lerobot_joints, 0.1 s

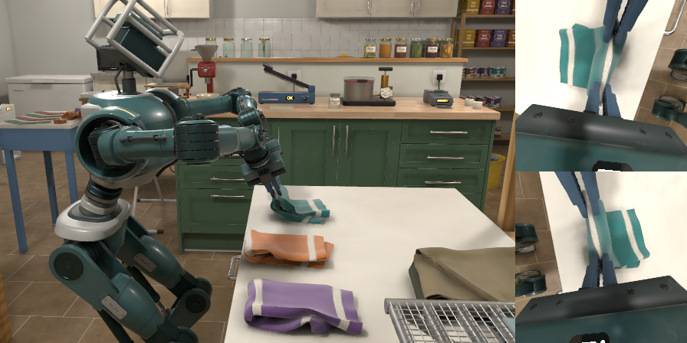R joints 104 40 -106 120 -103 51 -11, 445 -43 880, 34 42 -84, 92 4 39, 7. L joints 95 38 -94 121 72 -67 -4, 440 48 881, 38 -30 -88, -92 -3 -39, 8. Torso joints 280. Base. Camera 459 -1314 1312, -5 96 -28, 100 5 0
{"right_j1.pos": 104.0, "right_j2.pos": 40.2, "right_j3.pos": -105.6, "right_j4.pos": 120.3, "right_j5.pos": -102.5, "right_j6.pos": 50.9, "right_j7.pos": -11.1, "right_grip.pos": 6, "left_j1.pos": 95.4, "left_j2.pos": 38.1, "left_j3.pos": -94.0, "left_j4.pos": 121.3, "left_j5.pos": 71.6, "left_j6.pos": -67.4, "left_j7.pos": -4.1, "left_grip.pos": 7, "t1.pos": 279.7, "forward.pos": 0.0, "left.pos": 0.0, "turn_left.pos": 0.0}

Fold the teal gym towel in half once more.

{"right_j1.pos": 102.8, "right_j2.pos": 40.6, "right_j3.pos": -106.6, "right_j4.pos": 123.2, "right_j5.pos": -107.9, "right_j6.pos": 50.8, "right_j7.pos": -7.0, "right_grip.pos": 5, "left_j1.pos": 94.0, "left_j2.pos": 38.5, "left_j3.pos": -95.3, "left_j4.pos": 124.3, "left_j5.pos": 67.1, "left_j6.pos": -67.4, "left_j7.pos": -0.8, "left_grip.pos": 5, "t1.pos": 279.7, "forward.pos": -0.1, "left.pos": -0.2, "turn_left.pos": 0.0}
